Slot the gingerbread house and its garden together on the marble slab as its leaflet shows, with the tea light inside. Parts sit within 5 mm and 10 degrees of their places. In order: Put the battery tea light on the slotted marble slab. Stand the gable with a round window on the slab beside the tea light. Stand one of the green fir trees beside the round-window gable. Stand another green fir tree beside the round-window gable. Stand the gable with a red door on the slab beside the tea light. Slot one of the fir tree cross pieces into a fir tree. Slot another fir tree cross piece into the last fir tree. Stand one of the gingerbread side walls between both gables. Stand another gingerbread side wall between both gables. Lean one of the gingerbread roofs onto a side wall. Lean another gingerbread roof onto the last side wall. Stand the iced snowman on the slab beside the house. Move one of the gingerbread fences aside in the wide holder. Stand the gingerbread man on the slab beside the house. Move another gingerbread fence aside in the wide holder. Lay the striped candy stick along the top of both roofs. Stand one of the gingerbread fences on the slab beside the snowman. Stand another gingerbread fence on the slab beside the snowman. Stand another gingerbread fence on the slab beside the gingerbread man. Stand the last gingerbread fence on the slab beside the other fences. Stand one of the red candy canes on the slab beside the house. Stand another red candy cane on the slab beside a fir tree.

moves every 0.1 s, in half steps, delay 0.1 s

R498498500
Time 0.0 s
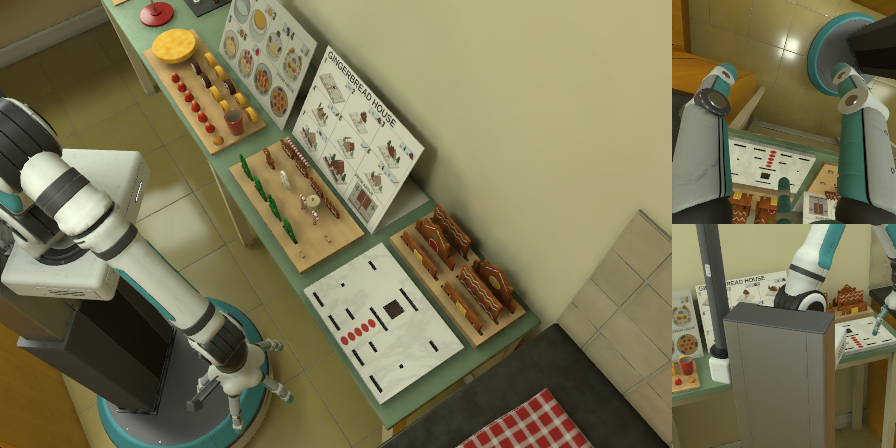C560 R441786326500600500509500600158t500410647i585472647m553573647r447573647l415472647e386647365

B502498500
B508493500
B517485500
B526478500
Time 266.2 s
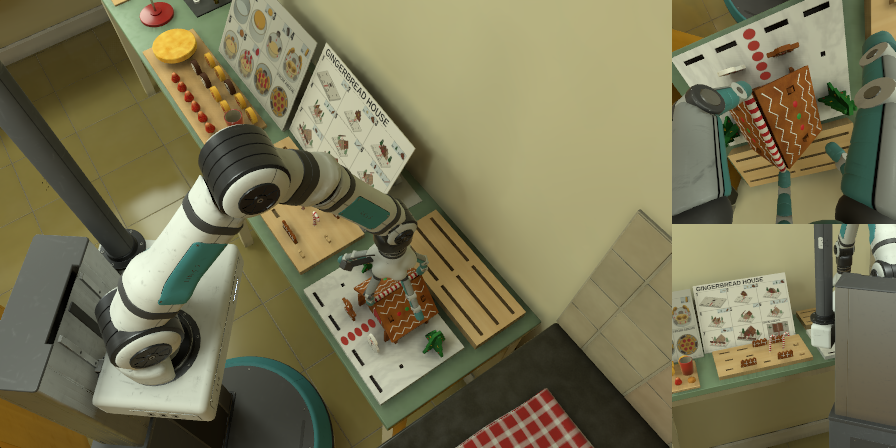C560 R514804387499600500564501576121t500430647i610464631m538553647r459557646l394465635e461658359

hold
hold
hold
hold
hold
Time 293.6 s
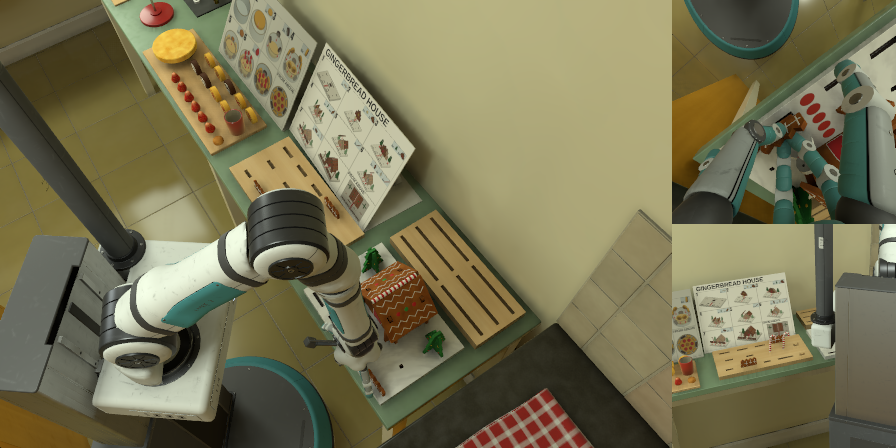C560 R494829352500599516584492554005t500490646i589471645m506509647r494508647l410471645e475667339

R496502498500502496500
hold
hold
hold
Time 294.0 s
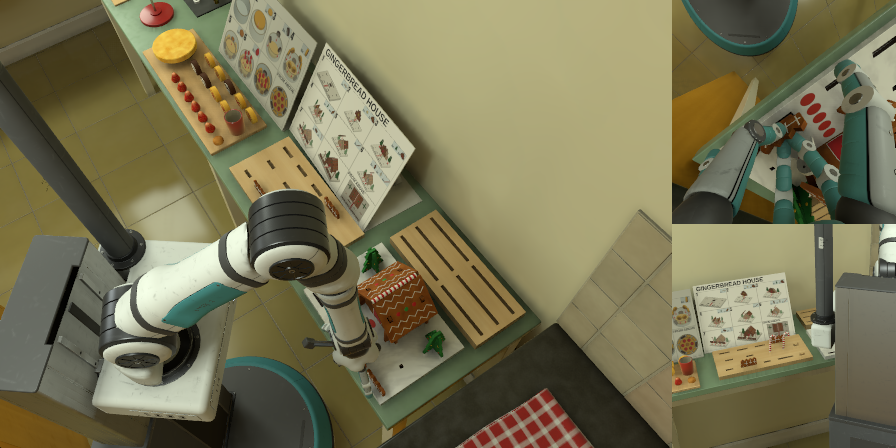C560 R494829352502599517584489553005t500490646i589471645m506509647r494508647l410471645e475667339

hold
R498500500
R496502500
R496504500
R498506498
R498506498
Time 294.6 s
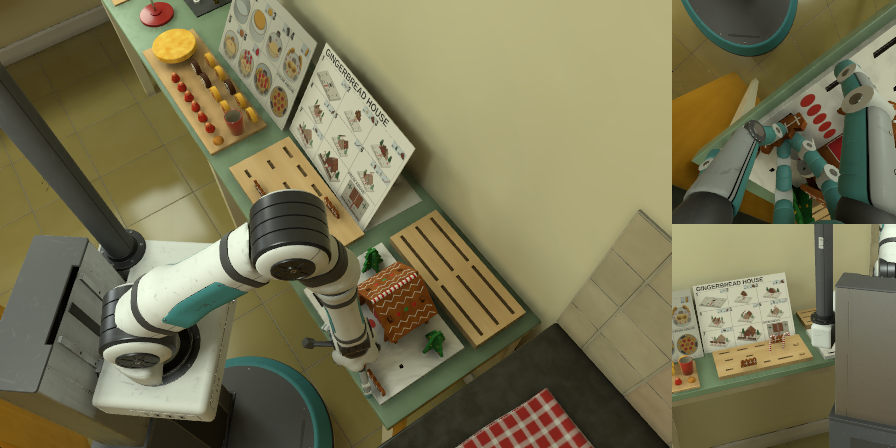C560 R494830352502599517584489553005t500490646i589471645m506509647r494508647l410471645e476668340

R498508498
R498506498
R498506498
hold
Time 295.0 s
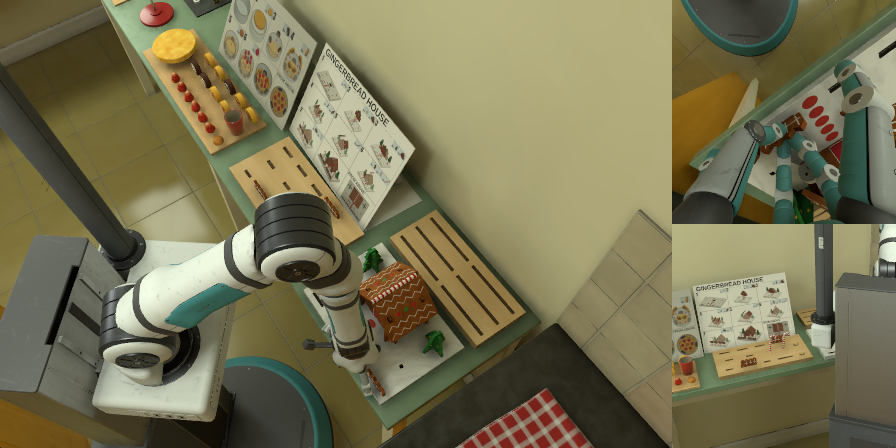C560 R494832352502599517584489553005t500490646i589471645m506509647r494508647l410471645e477669340

R498502500
hold
hold
hold
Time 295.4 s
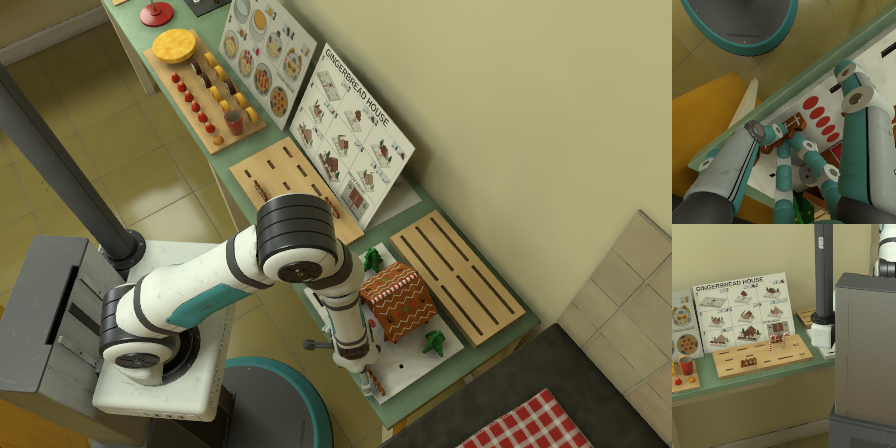C560 R494832352502599517584489553005t500490646i589471645m506509647r494508647l410471645e478670340

Rt500506497m497495497r503495497
Rt500499500m500499500r500499500
Rm500501500r500501500
Rm500501500r500501500
Rt500500499m501501499r499501499
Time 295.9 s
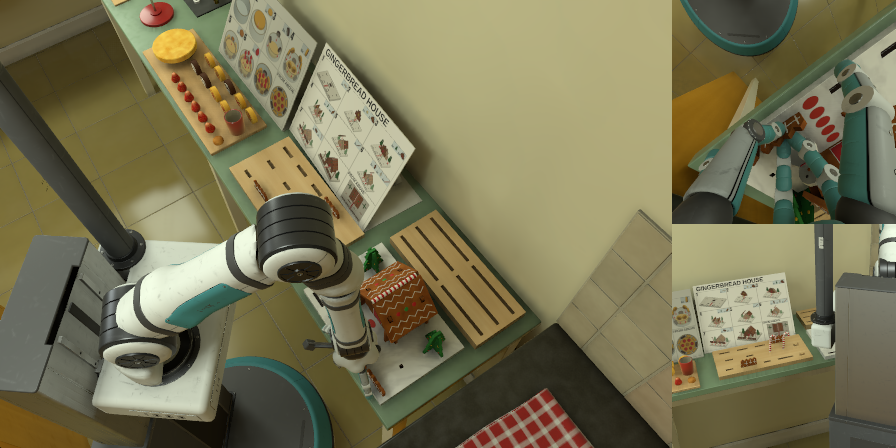C560 R494832352502599517584489553007t500489647i589471645m507509647r493509647l410471645e478670340

Rt500499499i502499499m501501499r499501499l499500499
Rt500496500m502502500r498503500
Rt500496500r498503500
Ri507498497l493497496
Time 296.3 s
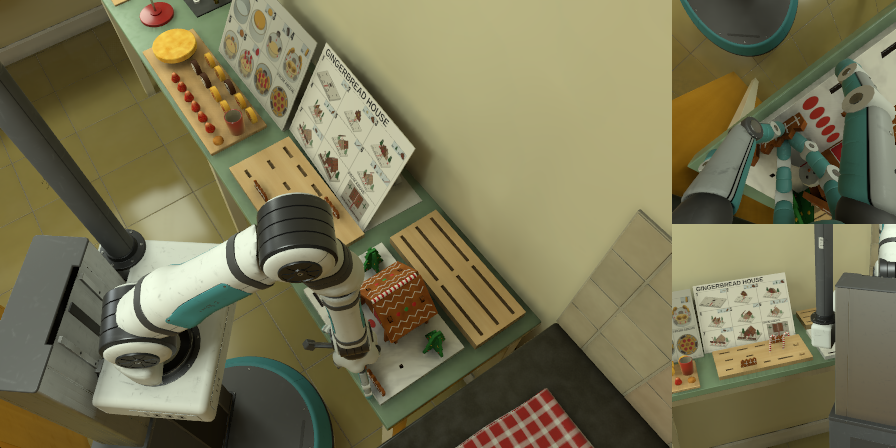C560 R494832352502599517584489553011t500487646i590471644m508511646r492511647l410471644e478670340

Rt500499500i512496493r500501500l488496493
Ri513496492l487496492
Ri513496491l488496492
Ri510497493l490497493
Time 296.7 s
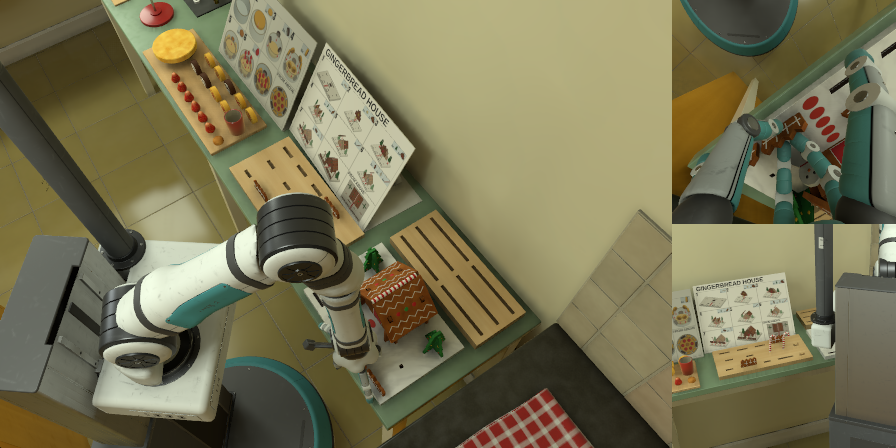C560 R494832352502599517584489553015t500484646i600468639m509512647r491513647l399467639e478670340

Ri508497494r500499500l492497493
hold
R496494498i502499498
R496486498l498499498
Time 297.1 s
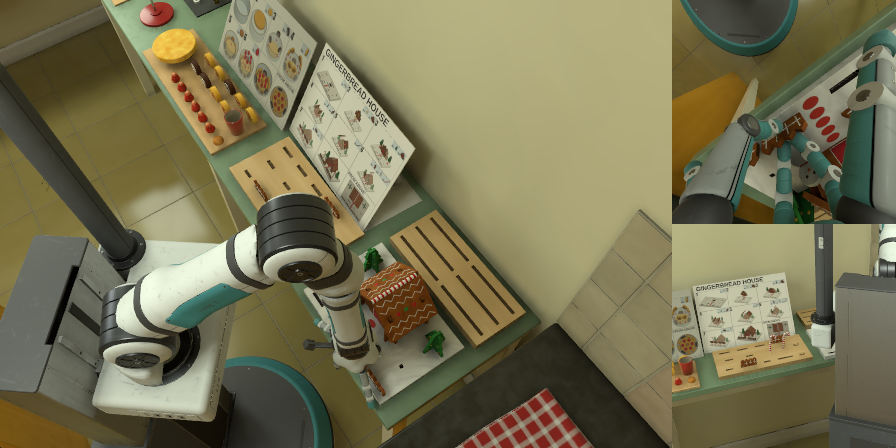C560 R494832352502599517584489553015t500484646i611464631m509512647r491513647l390464632e478670340

R496472500l498499498
R496456503
R488440517m500501500r500501500l496499496
R477428536
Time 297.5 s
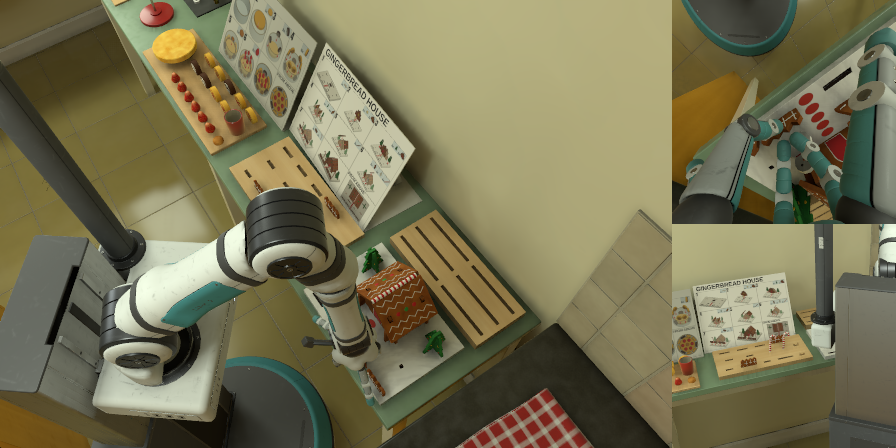C560 R494827353502599517584489553015t500484646i612464630m509512647r491512647l392464633e474665340

R465428558500498502500
R456438577501498504500l498499498
R449460590501500504500
R448482596501500504500
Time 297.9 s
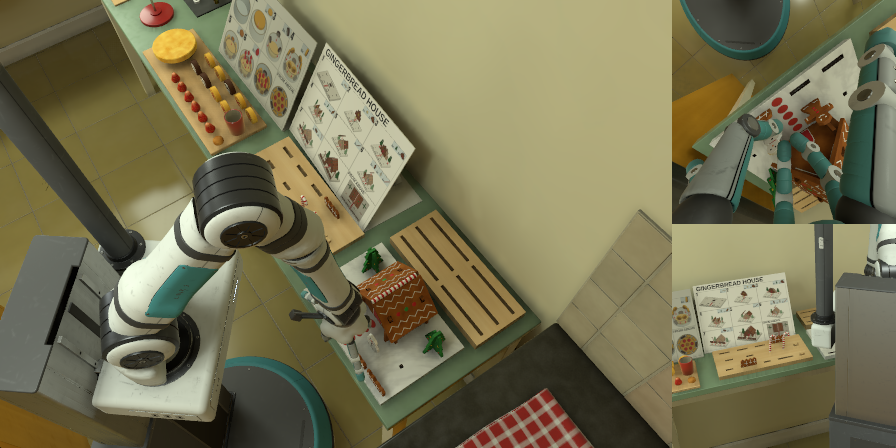C560 R487812364501599517584490554016t500484646i612464630m509513647r491513647l391464633e459653346

R446498598501500504500l496499496
R448506598500500504500
R446510598500500504500
R445512600501500504500l498500498
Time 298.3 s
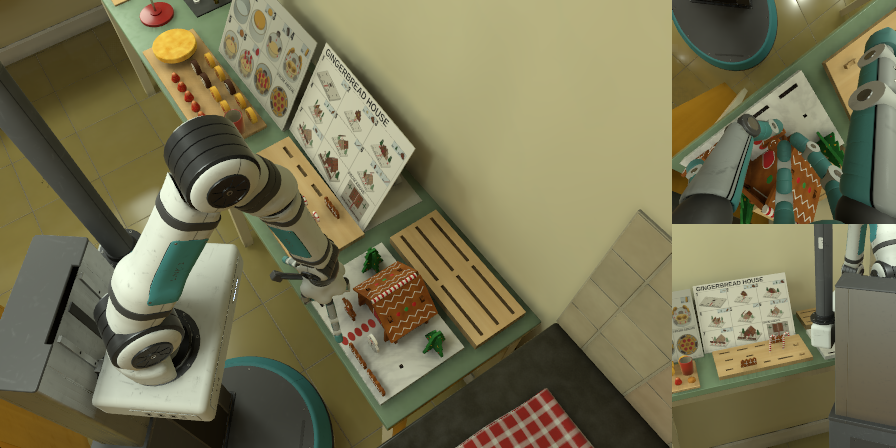C560 R476811386499599516584492554016t500484646i612464630m509513647r491513647l391464633e452652359

R445512600501500504500
R447512600500500504500
R447512600500500504500l497499498
R447512600
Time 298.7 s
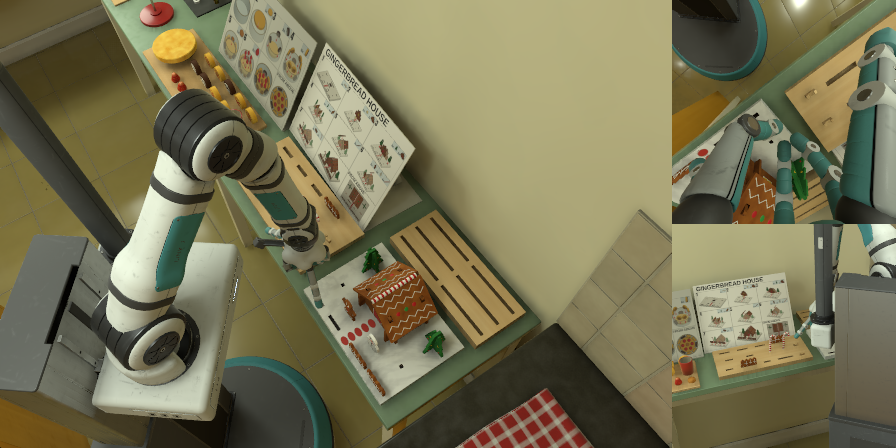C560 R464814407496599515584495554016t500484646i612464630m509513647r491513647l393466635e445655374

R447512600500500504500l496499497
R445512600l496498496
R445512600l497499497
R447512600500500502500
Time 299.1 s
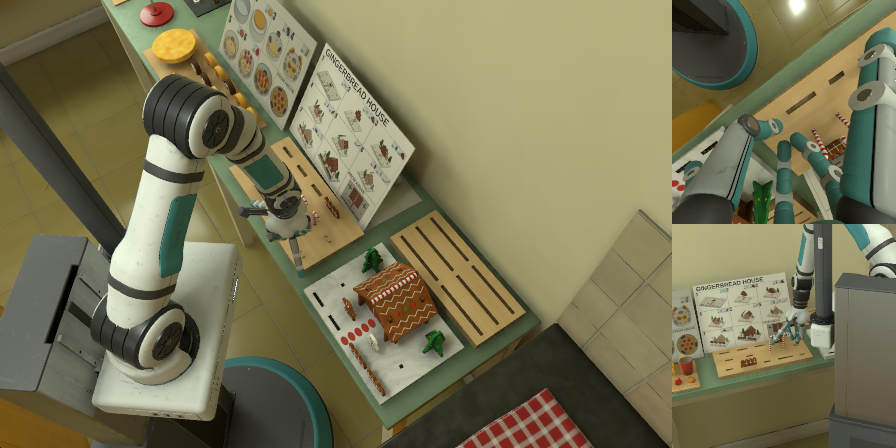C560 R453817428494599513584497554016t500484646i612464630m509513647r491513647l389464631e438661386

R448512598l497499497
R448512598500500502500
R448512596500500502500
R448512594500502502500
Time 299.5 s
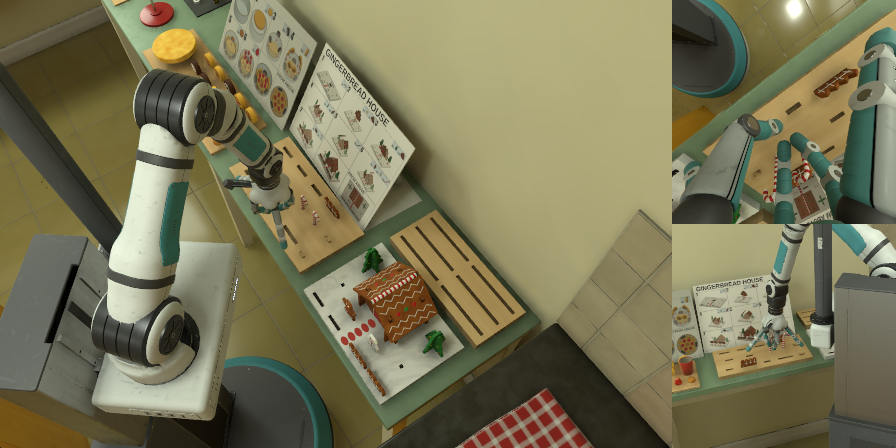C560 R441820450494599512584499555016t500484646i612464630m509513647r491513647l389464631e430668397

R456512581
R466514564
R477514539
R488514519
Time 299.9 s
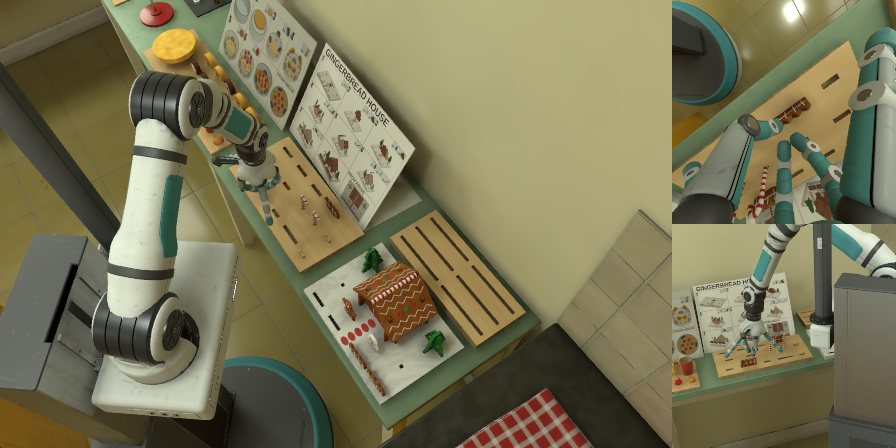C560 R432823468493599511584500554016t500484646i612464630m509513647r491513647l388464630e424676405

R497510506
R500506500500500500500
hold
hold
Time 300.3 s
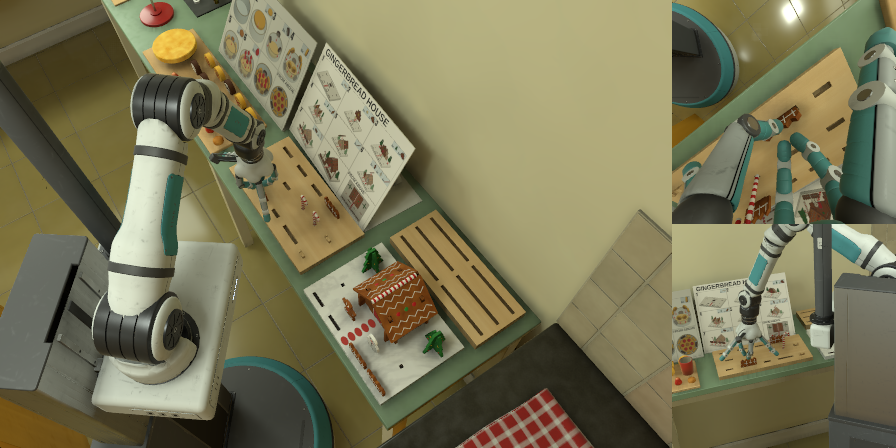C560 R430826471493599512584500554016t500484646i612464630m509513647r491513647l388464630e423679407

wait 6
R502498498
hold
hold
hold
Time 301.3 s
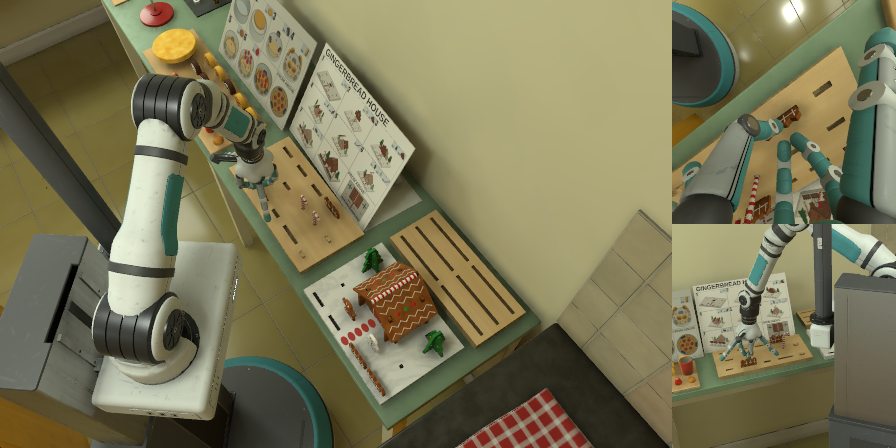C560 R430826471493599511584500554016t500484646i612464630m509513647r491513647l388464630e423679407

R500506498
R500514498
R500522498
R500526496500498500500t500501500m499499500r501499500l499500499
R500522496t500503498m498497498r502497498
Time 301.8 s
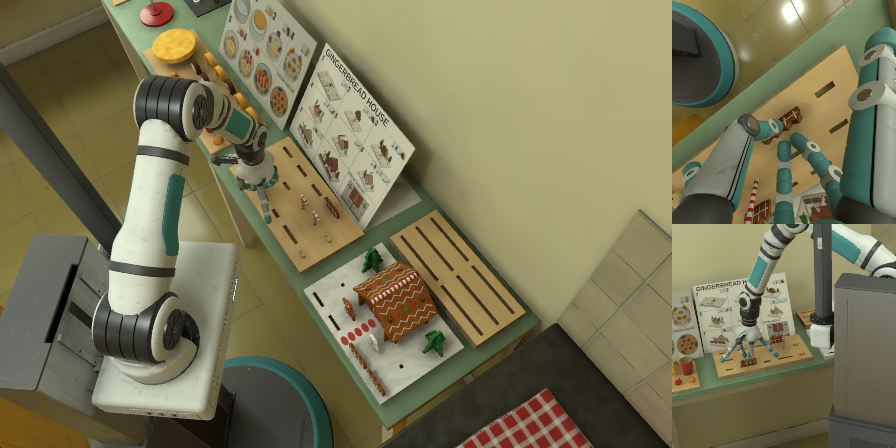C560 R430829471493599511584500554016t500484646i612464630m509513647r491513647l388464630e423681408

R500512498t500501500m500499500r500499500
Rl497499497
R500500498
Rt500501500m499499500r501499500l498499498
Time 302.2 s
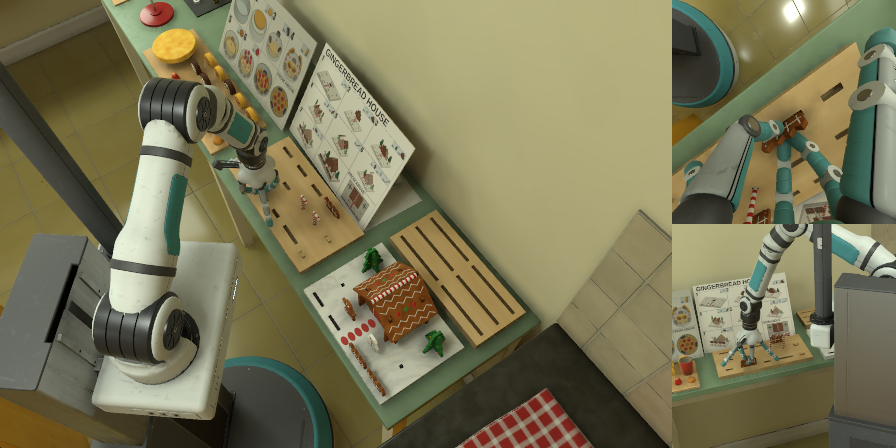C560 R431832470493599511584500555013t500485646i612464630m509512647r491512647l389464631e424684409

Rt500504500m497496500r503496500
Rt500504500
Rt500504501m496495500r503496500
Rt500499500m498497500r504495500
Rt500503498m497497498r502497498
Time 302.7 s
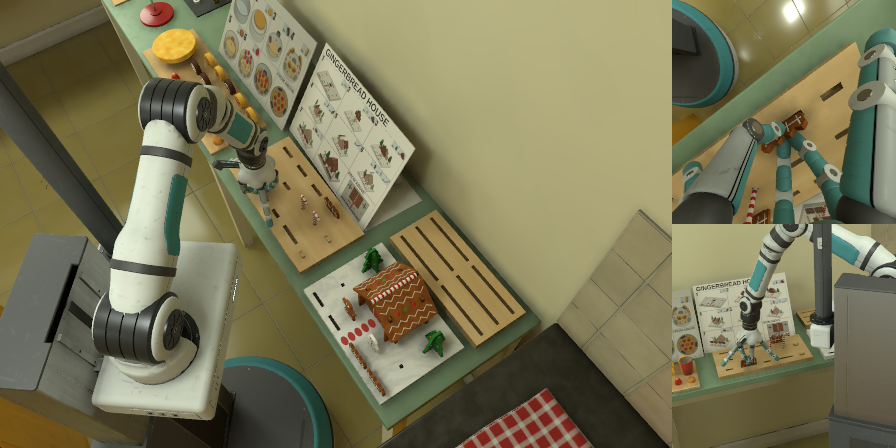C560 R431832471493599511584500555007t500488647i612464630m507509648r493509647l389464631e424684409

Rt500508495i499501501m495494495r505495495l501500501
Rt500513493i495502504m493491493r506492493l504501504
Rt500512493i493502506m492491493r507491493l507502506
R500490498t500512493i493502506l507503506
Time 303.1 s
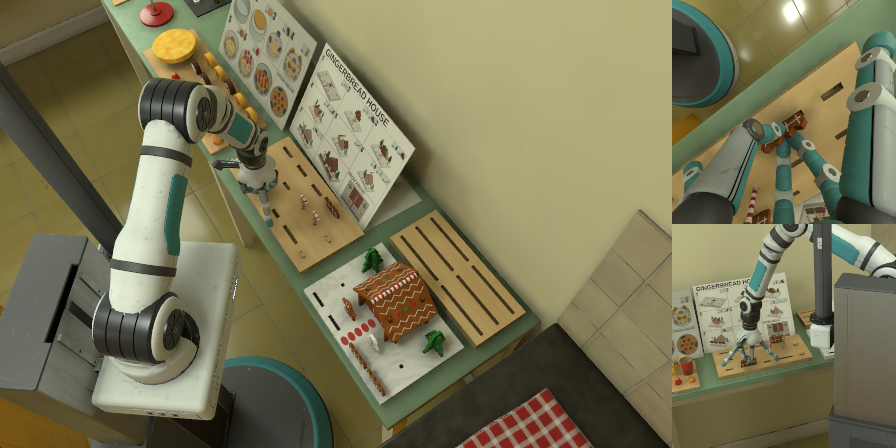C560 R431833470493599511584500555005t500489646i609465633m506508647r494508647l390464632e424684409

R500480498i496501503l506502505
R501464494i497501502m493490493l505502504
R503454488
R514458471i497501502l503501502
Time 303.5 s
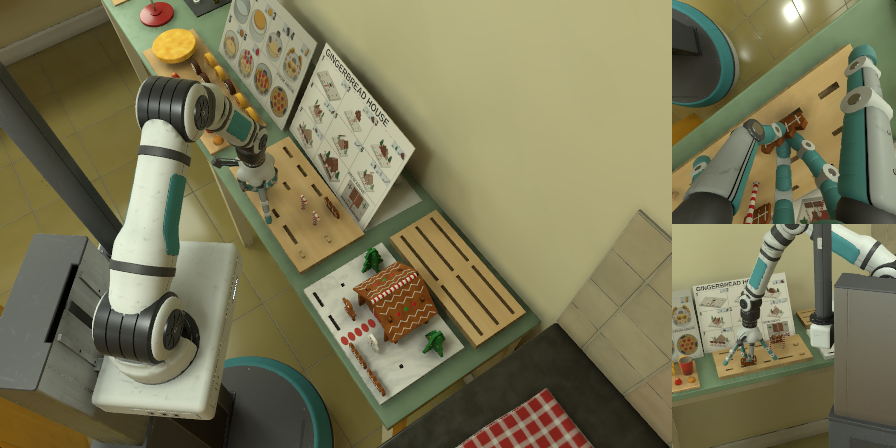C560 R431829470493599511584500555004t500490646i601467639m506508647r494508647l397467638e424681408

R524474451i496501502
R537488426500500498500
R545494409i497501502l502500501
R549498399502500498500i496502502m492491493l502501501
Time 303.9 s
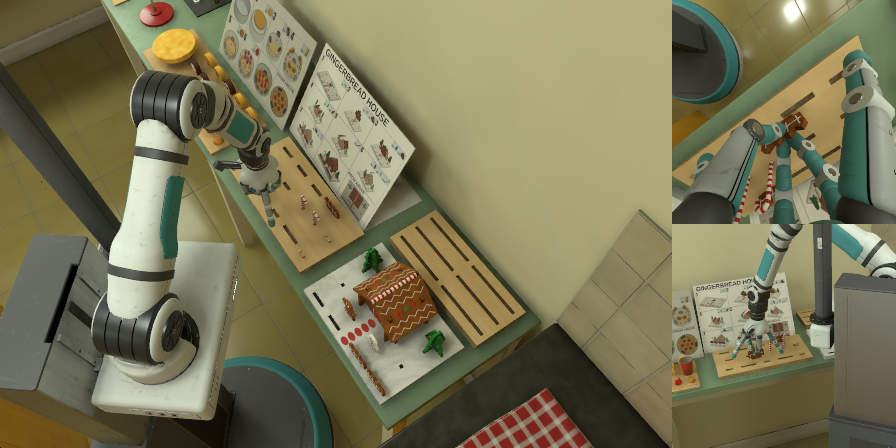C560 R436823461493599512584499554004t500490646i597468641m506508647r494508647l401468640e426673402

R551498397
R553498396i497501501l503501502
R551498395500502498500i497501501l504501502
R551500395i496501502
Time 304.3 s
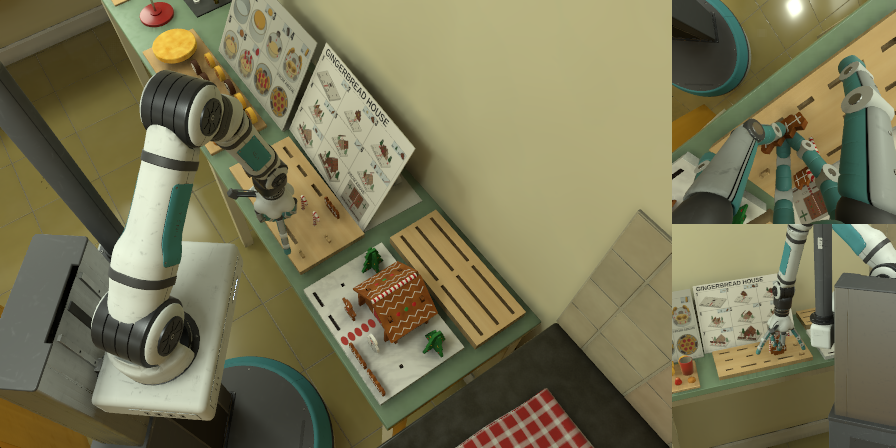C560 R448822437494599513584498554004t500490646i593470644m506508647r494508647l404469642e437665392

R551500395500500498500
R549500395l502501501
R549500393500500496500
R549500393r508492494l503501501
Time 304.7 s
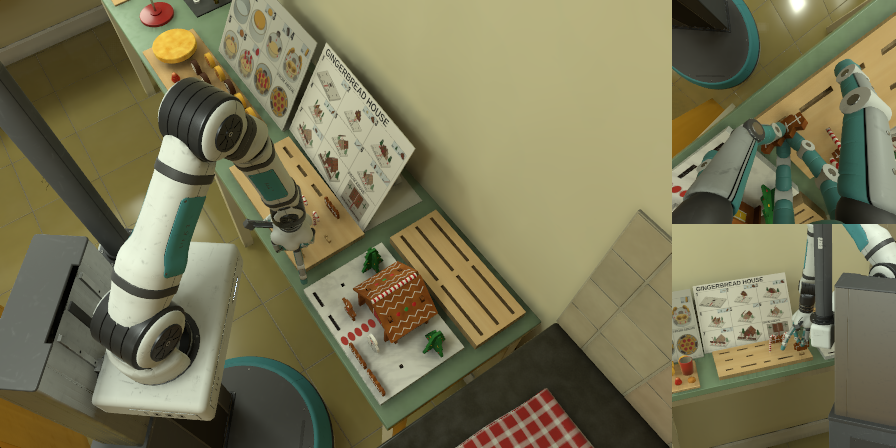C560 R458822418495599514584497553004t500490646i589471645m506508647r494508647l407470644e444662384

R549500393500498496500
R549502395
R547502395500500498500
R544502401500500498500
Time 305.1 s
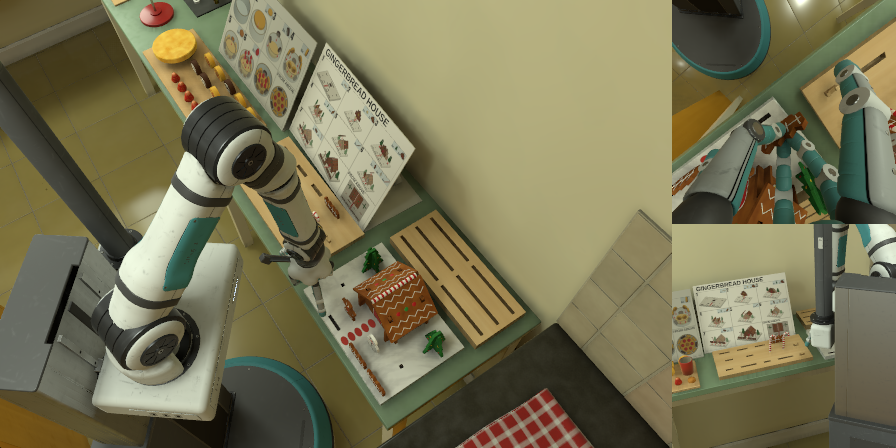C560 R470822396497599515584495554004t500490646i589471645m506508647r494508647l410471645e455660372

R541504410500500498500
R533516431
R520528452
R509526475498500498500
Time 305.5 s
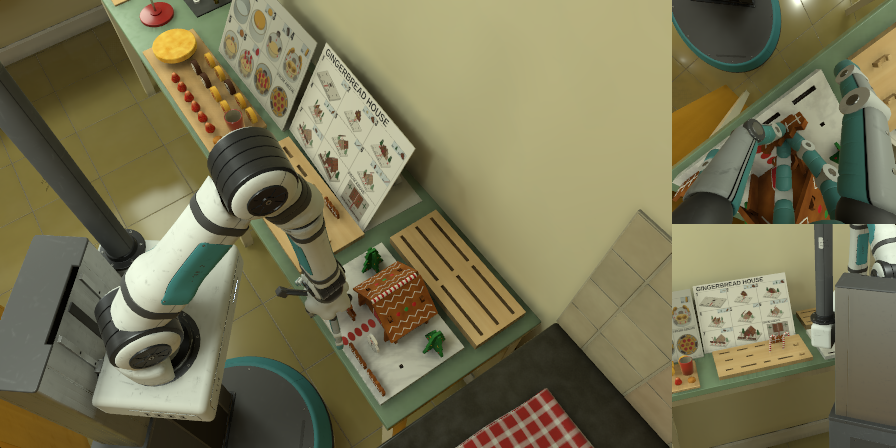C560 R479824377497599516584494553004t500490646i589471645m506508647r494508647l410471645e465662359

R503516490
hold
R498502498
hold
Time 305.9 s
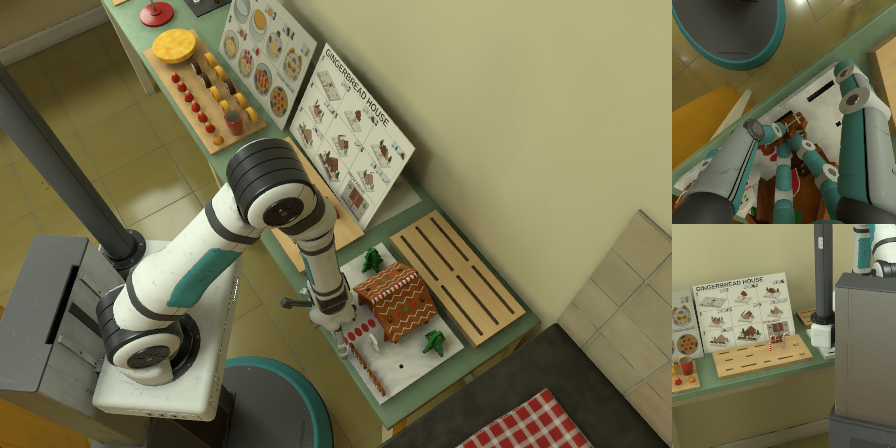C560 R481828374498599515584493553004t500490646i589471645m506508647r494508647l410471645e469665358

hold
hold
hold
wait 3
R494500497
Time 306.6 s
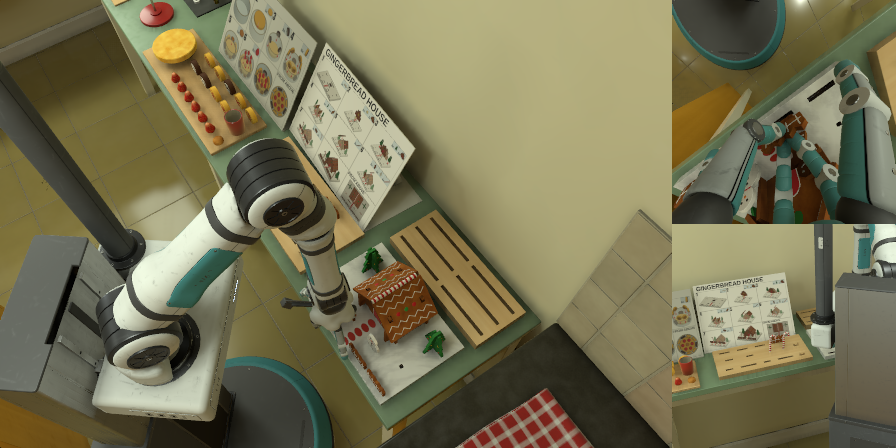C560 R481828374498599515584493553004t500490646i589471645m506508647r494508647l410471645e469665359

hold
hold
R498498500
hold
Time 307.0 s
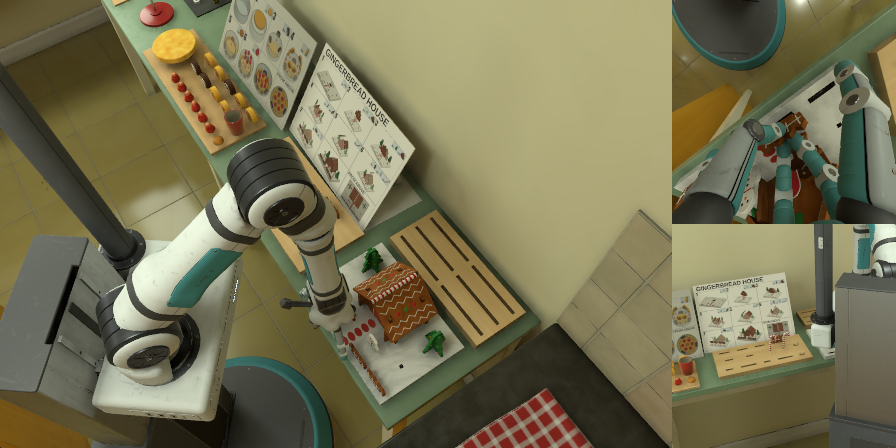C560 R480828374498599515584493553004t500490646i589471645m506508647r494508647l410471645e469665359

hold
R498500498502500498500
R498502498
R498502498502500500500
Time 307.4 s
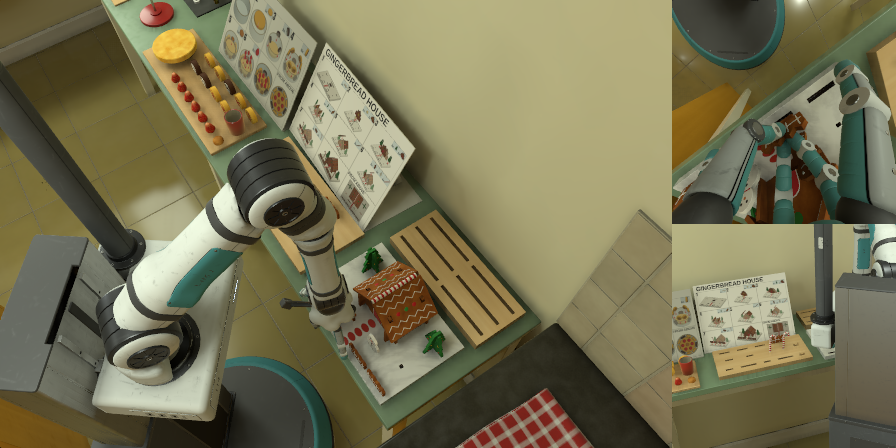C560 R480829374499599516584492553004t500490646i589471645m506508647r494508647l410471645e469665359

R498502498504500500500
R498502498
hold
hold
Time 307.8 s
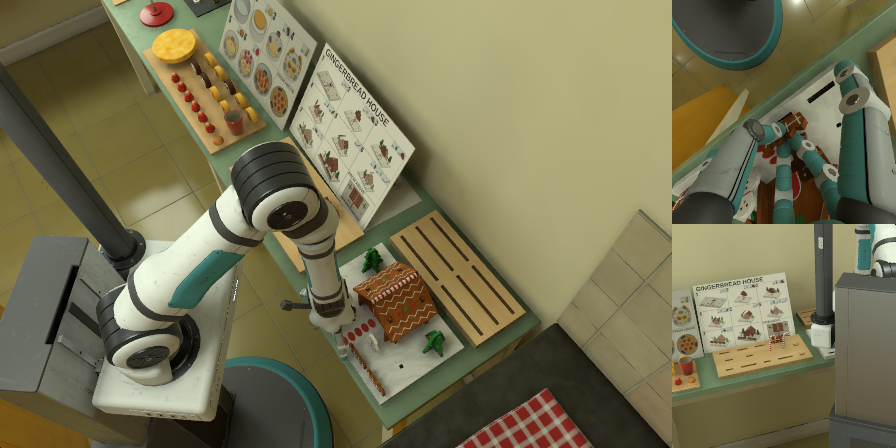C560 R480829374498598518584492553004t500490646i589471645m506508647r494508647l410471645e470666358

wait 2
R498500498
R498504498
R498506498
R498506500
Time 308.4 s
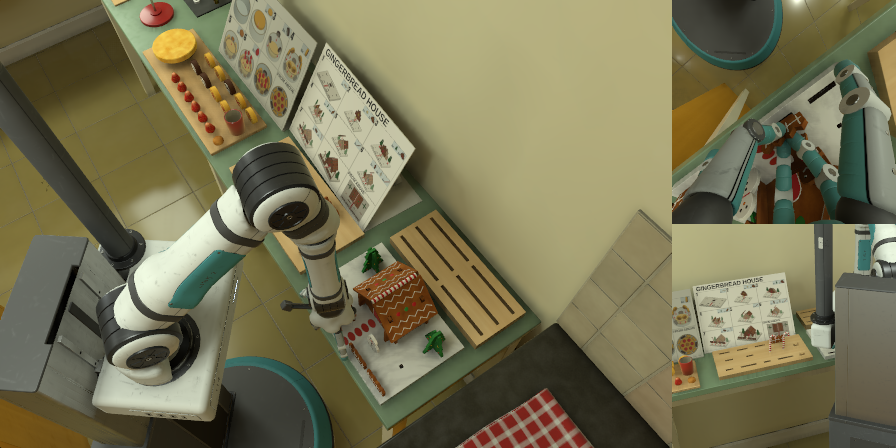C560 R480830374498598517584492553004t500490646i589471645m506508647r494508647l410471645e471667358

R498506500
R498506498
R498506498
R498506498
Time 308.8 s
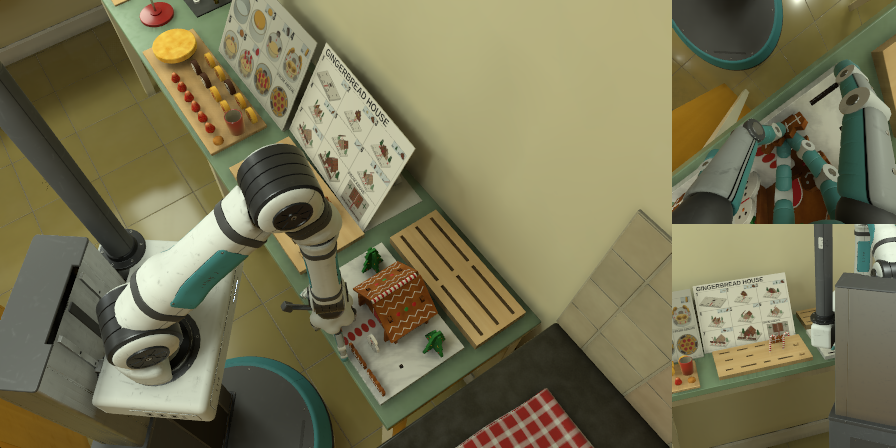C560 R480832374498598517584492553004t500490646i589471645m506508647r494508647l410471645e472668359

hold
hold
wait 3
Rt500506497m496495497r504496497
Rt500499500m500499500r500499500
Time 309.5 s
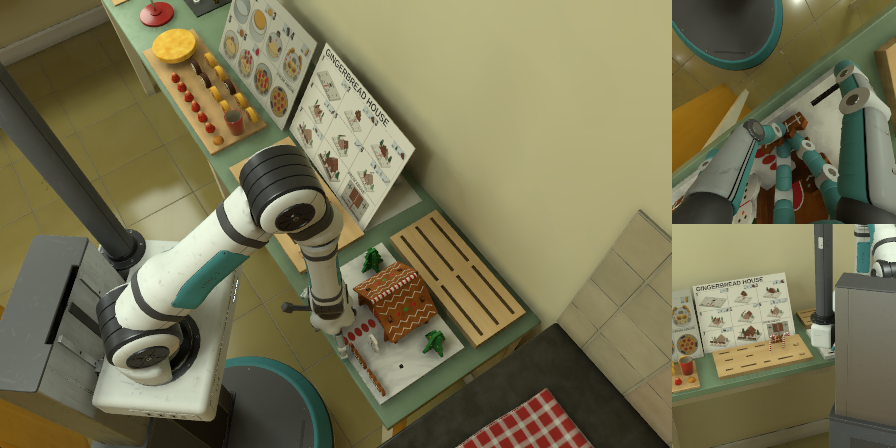C560 R480832374498598518584492553004t500490646i589471645m506508647r494508647l410471645e472669359

Rm500501500r500501500
Rr500501500
R496500498t500500499m500501499r500501499
Rt500499499m501501499r499501499
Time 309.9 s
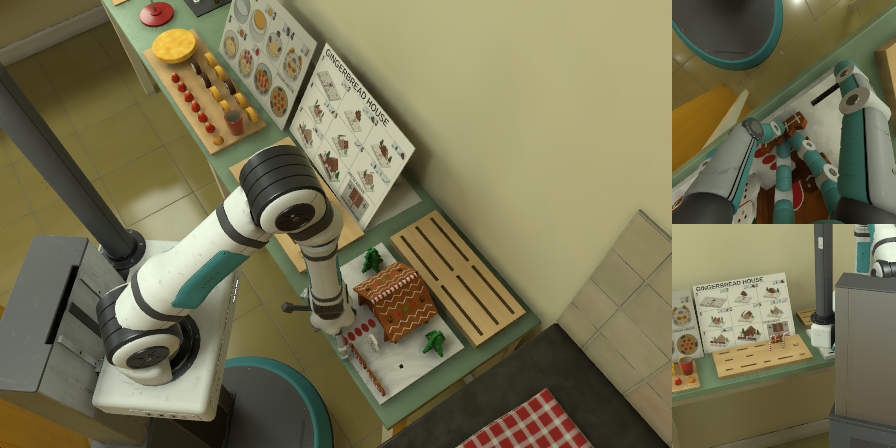C560 R480832374499598518584492553008t500488647i589471645m507509648r493509647l410471645e472669359

Rt500496500m502503500r498503500
Rm502502500
Rt500498500i508497496m502503500l492498496
Ri513496492l487496492
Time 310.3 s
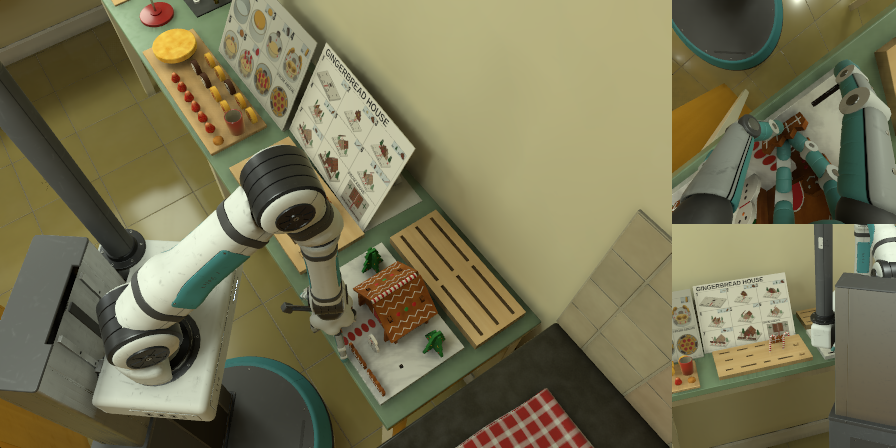C560 R480833374498598518584492553013t500485646i589471645m509511647r491511647l410471645e472669359

Rt500501500i513496492m500501500l487496492
Ri513496491l488496491
Ri512496491l491497493
Ri509497493r500500499l493497494
